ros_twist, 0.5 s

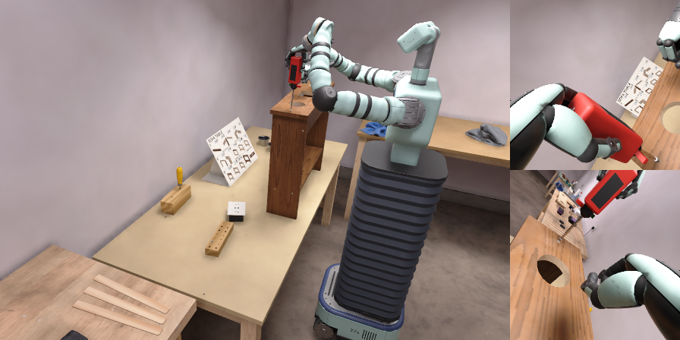R 486 -63 1348, 13 25 -96, 45 85 28, 0, tips 29 54 86, 17 35 54, 5 34 53. L 474 128 1462, 10 -5 -99, -92 36 -12, 35, tips 19 -14 104, 17 -63 105, 2 -61 104. Base. Camera 92 1596 1787, 30 -83 -47, -93 -36 4

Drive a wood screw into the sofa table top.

right_twist: {linear: {x: 0.000, y: 0.000, z: 0.000}, angular: {x: 0.00, y: 0.00, z: 0.00}}
right_gripper: {position: 0.000}
right_thumb: {thumb_x: 0.000, thumb_y: 0.000, thumb_z: 0.000}
right_index: {index_x: 0.000, index_y: 0.000, index_z: 0.000}
right_middle: {middle_x: 0.000, middle_y: 0.000, middle_z: 0.000}
left_twist: {linear: {x: 0.001, y: -0.001, z: -0.007}, angular: {x: 0.00, y: 0.00, z: 0.00}}
left_gripper: {position: 0.020}
left_thumb: {thumb_x: 0.000, thumb_y: 0.000, thumb_z: 0.000}
left_index: {index_x: 0.000, index_y: 0.000, index_z: 0.000}
left_middle: {middle_x: 0.000, middle_y: 0.000, middle_z: 0.000}
cmd_vel: {linear: {x: 0.000, y: 0.000}, angular: {z: 0.000}}
